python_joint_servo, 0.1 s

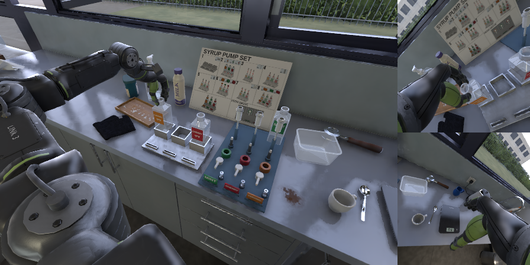R joints 98 23 -61 80 -120 100 -133, 585 -108 372, 0 0 -100, 100 0 0, 96, tips 15 -12 123, 21 106 124, 4 106 125, -13 107 122, -28 104 102. L joints 86 98 -83 85 87 -56 7, 401 644 182, 1 -1 -100, -94 -33 -1, 21, tips 15 -27 124, 24 -64 126, 5 -63 125, -10 -43 56, -22 -42 51. Torso joints 451. Base. Head 48 41. Camera 79 66 578, 50 56 -66, 74 -67 0
right.servo_j([1.706, 0.399, -1.062, 1.389, -2.090, 1.745, -2.319])
right.gripper.move(0.096)
right.move_thumb(0.015, -0.012, 0.123)
right.move_index(0.021, 0.106, 0.124)
right.move_middle(0.004, 0.106, 0.125)
right.move_ring(-0.013, 0.107, 0.122)
right.move_little(-0.028, 0.104, 0.102)
left.servo_j([1.503, 1.718, -1.452, 1.482, 1.515, -0.970, 0.125])
left.gripper.move(0.021)
left.move_thumb(0.015, -0.027, 0.124)
left.move_index(0.024, -0.064, 0.126)
left.move_middle(0.005, -0.063, 0.125)
left.move_ring(-0.010, -0.043, 0.056)
left.move_little(-0.022, -0.042, 0.051)
torso.move(0.451)
base.move(0.000, 0.000, 0.000)
head.move(0.840, 0.712)

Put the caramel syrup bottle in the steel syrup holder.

right.servo_j([1.706, 0.399, -1.062, 1.390, -2.090, 1.746, -2.318])
left.servo_j([1.482, 1.722, -1.477, 1.488, 1.518, -0.924, 0.132])
left.gripper.move(0.006)
left.move_thumb(0.018, -0.047, 0.118)
left.move_index(0.022, -0.051, 0.122)
left.move_middle(0.006, -0.057, 0.122)
left.move_little(-0.021, -0.041, 0.052)
